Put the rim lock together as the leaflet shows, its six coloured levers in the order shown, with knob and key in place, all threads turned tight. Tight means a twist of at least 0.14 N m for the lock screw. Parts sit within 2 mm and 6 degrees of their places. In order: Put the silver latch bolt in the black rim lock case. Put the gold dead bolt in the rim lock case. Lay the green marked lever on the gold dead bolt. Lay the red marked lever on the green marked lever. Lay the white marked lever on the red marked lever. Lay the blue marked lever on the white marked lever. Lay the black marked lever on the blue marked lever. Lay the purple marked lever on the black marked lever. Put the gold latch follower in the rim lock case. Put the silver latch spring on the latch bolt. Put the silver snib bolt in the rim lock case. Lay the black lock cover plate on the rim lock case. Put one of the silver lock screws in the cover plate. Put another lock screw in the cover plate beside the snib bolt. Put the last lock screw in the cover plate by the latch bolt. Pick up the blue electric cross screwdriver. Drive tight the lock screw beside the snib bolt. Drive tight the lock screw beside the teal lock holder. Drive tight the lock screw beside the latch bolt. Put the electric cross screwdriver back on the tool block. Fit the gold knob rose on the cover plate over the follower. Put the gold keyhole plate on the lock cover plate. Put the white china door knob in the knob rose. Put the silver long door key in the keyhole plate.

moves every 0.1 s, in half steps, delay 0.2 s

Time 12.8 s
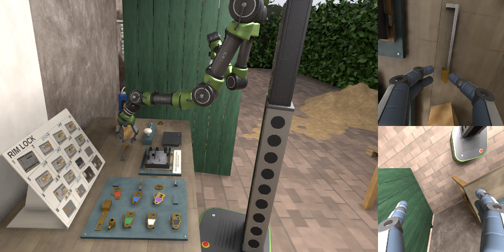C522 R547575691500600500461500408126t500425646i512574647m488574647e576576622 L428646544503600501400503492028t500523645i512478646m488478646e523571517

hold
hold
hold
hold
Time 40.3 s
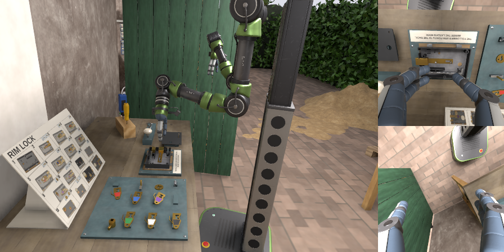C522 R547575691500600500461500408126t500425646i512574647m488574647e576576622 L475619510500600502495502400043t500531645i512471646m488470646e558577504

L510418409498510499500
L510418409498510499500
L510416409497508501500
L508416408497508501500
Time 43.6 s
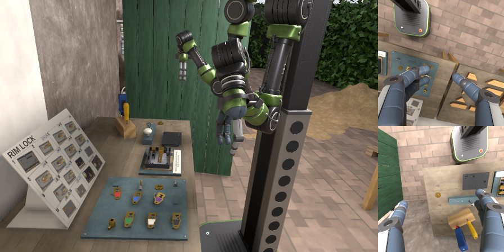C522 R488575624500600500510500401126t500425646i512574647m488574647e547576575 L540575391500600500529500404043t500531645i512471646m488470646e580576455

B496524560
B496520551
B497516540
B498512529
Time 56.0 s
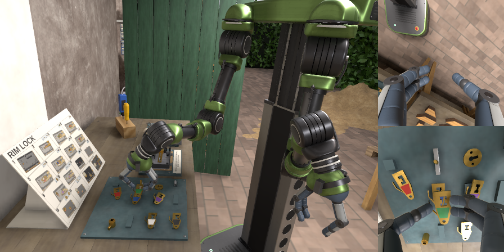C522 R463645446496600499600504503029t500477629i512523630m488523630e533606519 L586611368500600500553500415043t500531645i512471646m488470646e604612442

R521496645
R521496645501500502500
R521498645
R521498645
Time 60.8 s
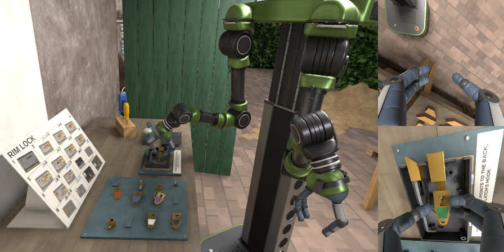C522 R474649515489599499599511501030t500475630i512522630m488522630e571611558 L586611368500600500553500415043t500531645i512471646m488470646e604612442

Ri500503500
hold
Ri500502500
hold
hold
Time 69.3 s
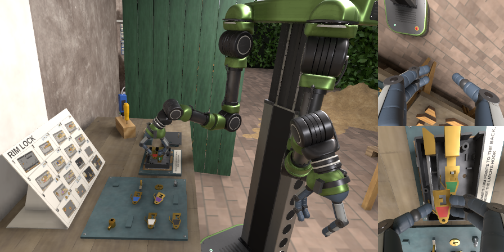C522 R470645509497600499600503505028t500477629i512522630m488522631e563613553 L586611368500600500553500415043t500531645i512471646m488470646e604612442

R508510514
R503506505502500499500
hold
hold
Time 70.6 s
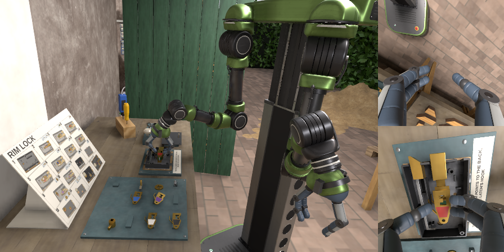C522 R473647515498600500600502503028t500477629i512522630m488522631e566612554 L586611368500600500553500415043t500531645i512471646m488470646e604612442

R503504501499504512500
R505506502499504514500
R504508503498502513500
R503508501498502510500
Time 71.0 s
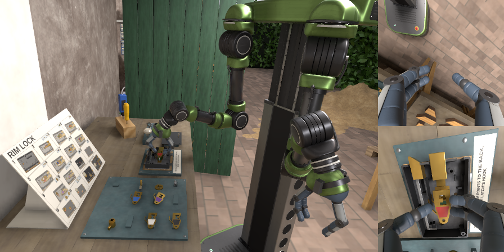C522 R473648515492600500600508501028t500477629i512522630m488522631e569612556 L586611368500600500553500415043t500531645i512471646m488470646e604612442

hold
R501504502
R501502502
hold
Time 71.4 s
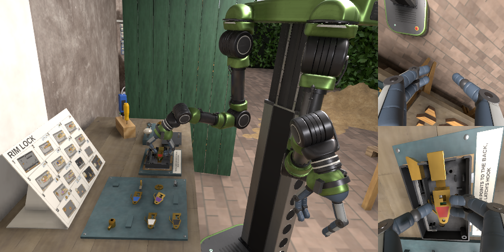C522 R473649515488599499599512500028t500477629i512522630m488522631e571611558 L586611368500600500553500415043t500531645i512471646m488470646e604612442

hold
hold
Rt500503498i500498499m500498499
Rt500501500i500499500m500499500
Rt500498500i500502500m500502500
Rt500497500i500503500m500503500
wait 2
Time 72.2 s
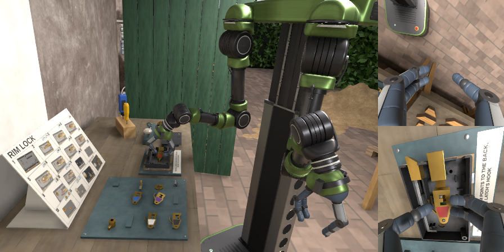C522 R473649515488599499599512500030t500476629i512522631m488523631e571611558 L586611368500600500553500415043t500531645i512471646m488470646e604612442

Ri500502500
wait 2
R501492502i500501500
R502482499t500496500i500505500m500504500
R503470485i500504500
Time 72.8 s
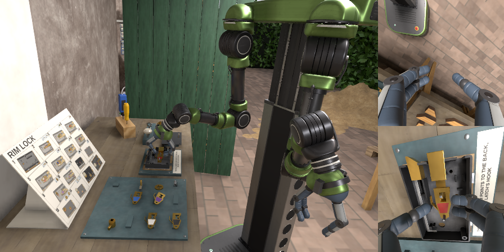C522 R473649515488599499599512500035t500474629i512526630m488525631e571611558 L586611368500600500553500415043t500531645i512471646m488470646e604612442

R504466464
R503474433500498500500
R505484407501498497500
R505494386
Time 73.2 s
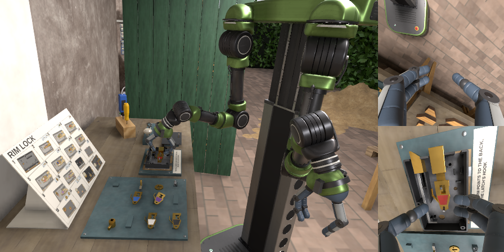C522 R474644509488599499599512500042t500470629i512529630m488529631e567612557 L586611368500600500553500415043t500531645i512471646m488470646e604612442

R506498375500500496500
R507502372
R506502370500498496500
R507502372
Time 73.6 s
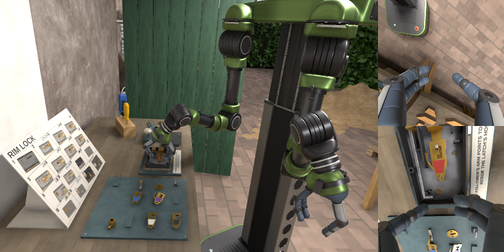C522 R474644489490599500599510500042t500470629i512529630m488529631e555613549 L586611368500600500553500415043t500531645i512471646m488470646e604612442

R507502372498498496500
R507502372498498496500
R506502370498498496500
R505500373498498496500
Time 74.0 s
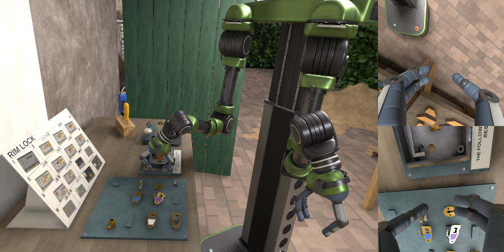C522 R475645466492600500600508502042t500470629i512529630m488529631e545612535 L586611368500600500553500415043t500531645i512471646m488470646e604612442

R505500373498498496500
R507500372498498496500
R507502372498500496500
R505502373498500496500
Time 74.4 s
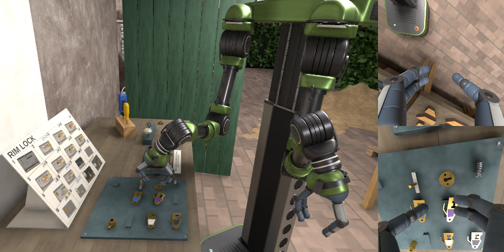C522 R476645444494600500600506503042t500470629i512529630m488529631e538607518 L586611368500600500553500415043t500531645i512471646m488470646e604612442

R504502376498500496500
R504504384498498496500
R505508402
R505512432499498498500
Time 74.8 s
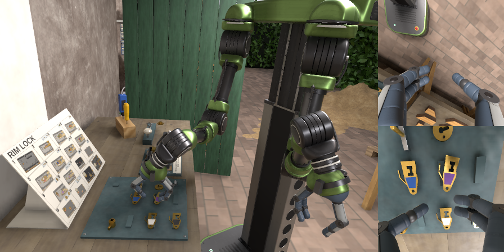C522 R477646422496600500600504503042t500470629i512529630m488529631e533597501 L586611368500600500553500415043t500531645i512471646m488470646e604612442

R503512460
R502508483
hold
hold
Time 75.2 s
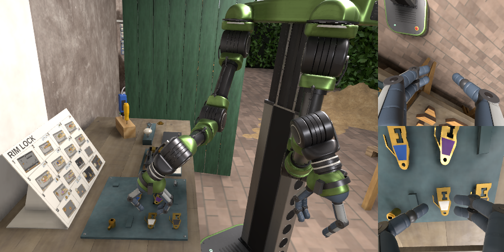C522 R477648412497600500600503503042t500470629i512529630m488529631e531591492 L586611368500600500553500415043t500531645i512471646m488470646e604612442

hold
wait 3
R502502504
R502506504
R502516504
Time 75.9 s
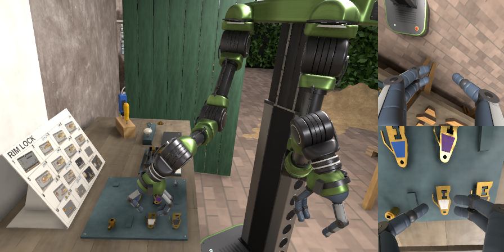C522 R477649412497600500600503504042t500470629i512529630m488529631e531591492 L586611368500600500553500415043t500531645i512471646m488470646e604612442

R504522503
R504526503
R502526504
R501520502
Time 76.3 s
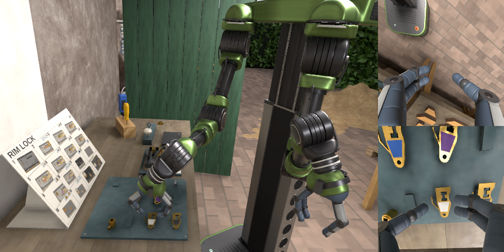C522 R477652412497600500600503503042t500470629i512529630m488529631e531591492 L586611368500600500553500415043t500531645i512471646m488470646e604612442

R501512502
R501504502
hold
hold
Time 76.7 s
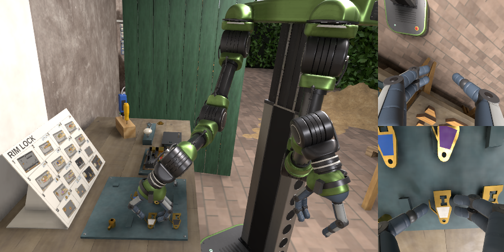C522 R478655412497600500600503504042t500470629i512529630m488529631e531590492 L586611368500600500553500415043t500531645i512471646m488470646e604612442

Rt500505500i500495500m500495500
hold
Rt500505500i500495500m500495500
Rt500505500i500495500m500495500
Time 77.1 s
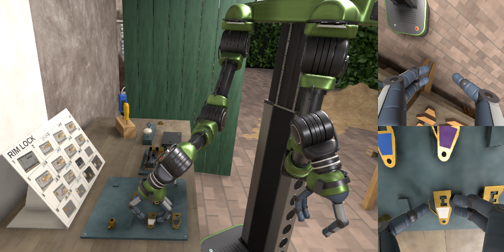C522 R478655412497600500600503504036t500473629i512526630m488526631e531590492 L586611368500600500553500415043t500531645i512471646m488470646e604612442

Rt500505500i500495500m500495500
Rt500499500i500495500m500500499
Rt500500499i500500499m500499500
Rt500503498i500500499m500498499
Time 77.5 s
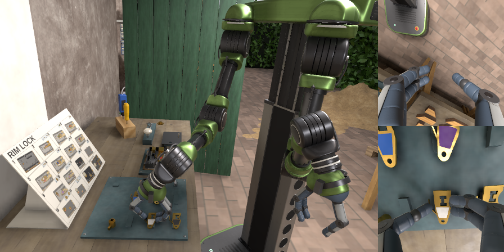C522 R478655412497600500600503504029t500476630i512522631m488523631e531590492 L586611368500600500553500415043t500531645i512471646m488470646e604612442

R499500503i500500499
Rt500504499i500499500m500497499
Rt500504499i500498500
Rt500505498i500497499m500496498
Rm500495498
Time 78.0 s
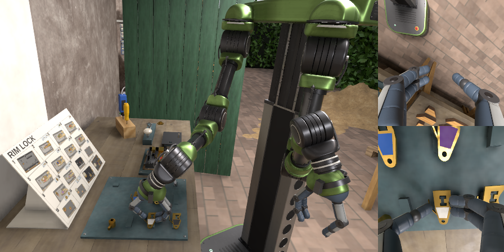C522 R477655412497600500600503504028t500477629i512521630m488523630e531590492 L586611368500600500553500415043t500531645i512471646m488470646e604612442

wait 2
R502496504
R502492504
R501486502
R501480502
R499474507
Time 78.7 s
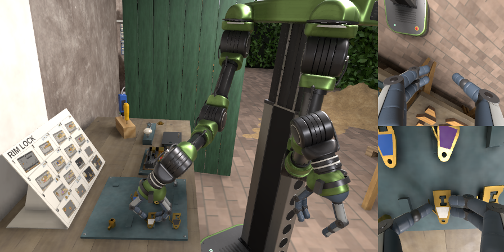C522 R478655412497600500600503504028t500477629i512521630m488522630e531591492 L586611368500600500553500415043t500531645i512471646m488470646e604612442

R500474518
R499478541
R498482569
R497486597
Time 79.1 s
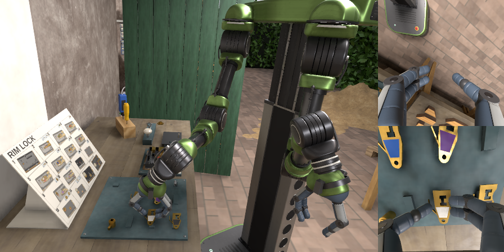C522 R478651413497600500600503504028t500477629i512521630m488522630e531593495 L586611368500600500553500415043t500531645i512471646m488470646e604612442

R496490616501500502500
R494492625
R496492629499500503500
R496492629
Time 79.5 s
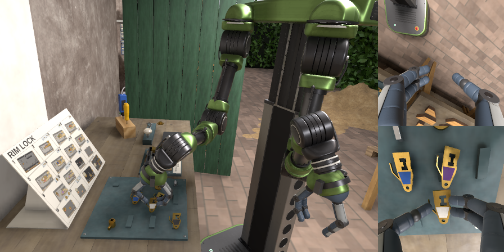C522 R477649429496600500600504504028t500477629i512521630m488522630e535603510 L586611368500600500553500415043t500531645i512471646m488470646e604612442

R496494629501500502500
R495494627501500502500
R496494629
R496492629501500502500
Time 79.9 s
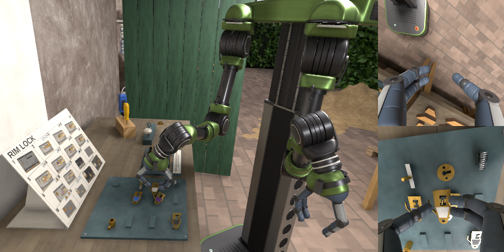C522 R476648451495600499600505504028t500477629i512521630m488522630e541610527 L586611368500600500553500415043t500531645i512471646m488470646e604612442

R496492629502500504500
R496492629
R496494629
R495492627499500503500
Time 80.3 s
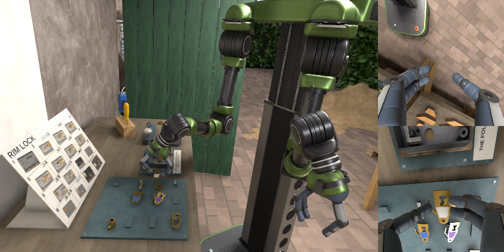C522 R475647473494600499600506504028t500477629i512521630m488522630e549613541 L586611368500600500553500415043t500531645i512471646m488470646e604612442

R495494627
R495492627500498504500
R496494624
R496500608
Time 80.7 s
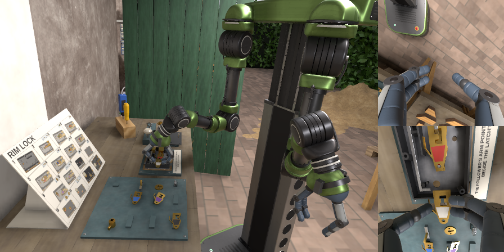C522 R474646495493600499600507504028t500477629i512521630m488522630e560613552 L586611368500600500553500415043t500531645i512471646m488470646e604612442

R499508587t500506498i500497499m500496500
R499512557
R501512531
R500510513
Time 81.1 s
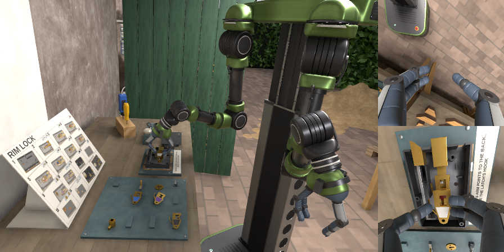C522 R473646512492600499600508505028t500477629i512521630m488522630e568612556 L586611368500600500553500415043t500531645i512471646m488470646e604612442

hold
hold
hold
hold
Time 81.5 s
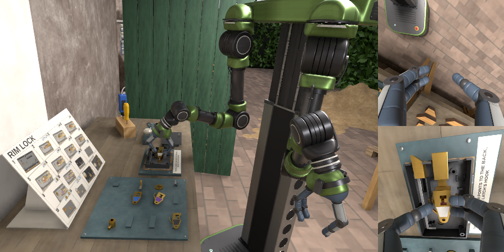C522 R473648515492600499600508505027t500477629i512521630m488523631e569612556 L586611368500600500553500415043t500531645i512471646m488470646e604612442

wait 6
R501498502496502502500
R503498501495504503500
R504502503493504504500
R504504503491504505500
R504506503494504506500
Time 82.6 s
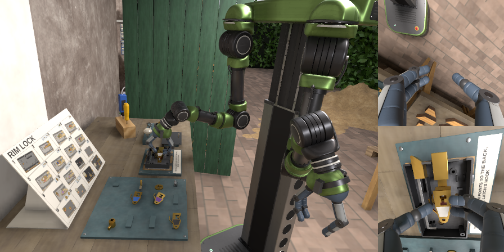C522 R473647515491600497600509503027t500477629i512521630m488523631e571611557 L586611368500600500553500415043t500531645i512471646m488470646e604612442

R503506501
R503506501497502504500
R501504502499500503500
R501502502
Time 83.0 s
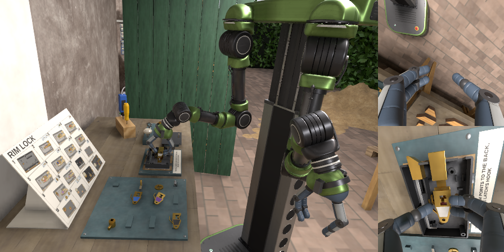C522 R473649515488599495599512501027t500477629i512521630m488523631e573611558 L586611368500600500553500415043t500531645i512471646m488470646e604612442

hold
hold
Rt500502499i500498499m500497499
Rt500501500i500499500m500499500
Rt500498500i500502500m500502500
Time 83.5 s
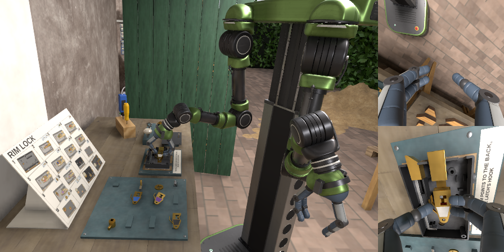C522 R473649515487599494599513501028t500477629i512521630m488523631e573611558 L586611368500600500553500415043t500531645i512471646m488470646e604612442

Rt500497500i500503500m500503500
Rt500496500i500504500m500504500
hold
Ri500503500
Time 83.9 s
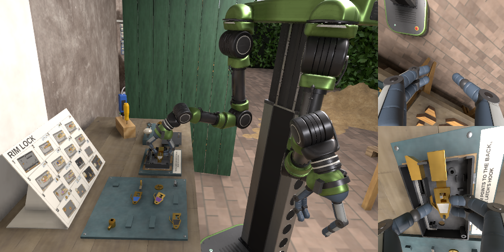C522 R473649515487599494599513501032t500475629i512523630m488525631e573611558 L586611368500600500553500415043t500531645i512471646m488470646e604612442

hold
hold
Ri500502501
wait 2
R503490501
R501482497t500497500i500505500m500503500
R497470481500500500500i500504500
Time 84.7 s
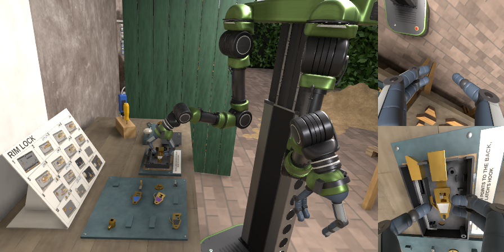C522 R473649515487599494599513501036t500473629i512526630m488527631e573611558 L586611368500600500553500415043t500531645i512471646m488470646e604612442

R493466461i500502500m500502499
R487474428501500497500
R482484398502502495500
R477496376503502494500
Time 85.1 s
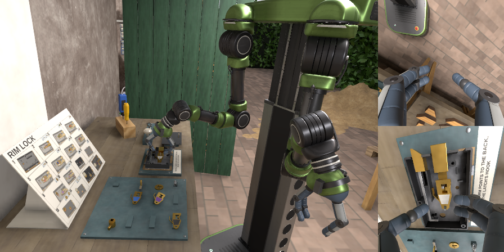C522 R472644509488599495599513501042t500470629i512529630m488529631e568612556 L586611368500600500553500415043t500531645i512471646m488470646e604612442

R476500365
R476504361502500495500
R476504361502500495500
R476504361502502495500
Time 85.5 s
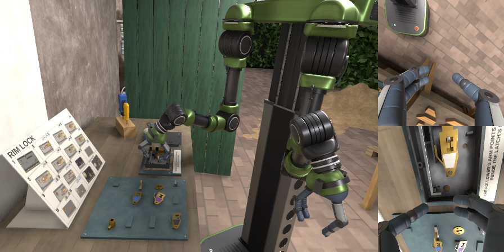C522 R468644487491600497600509500042t500470629i512529630m488529630e552613545 L586611368500600500553500415043t500531645i512471646m488470646e604612442

R476504361502502495500
R475502359502502495500
R475504364502500495500
R476506374
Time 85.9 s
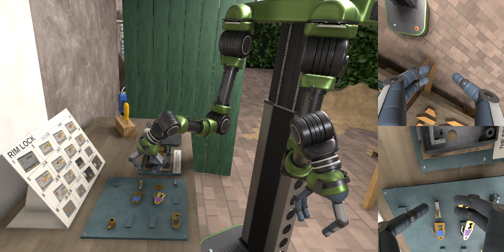C522 R464645462494600499600506499042t500470629i512529630m488529630e538609528 L586611368500600500553500415043t500531645i512471646m488470646e604612442

R482512394501500497500
R487512425
R493512456
R497508481499500498500
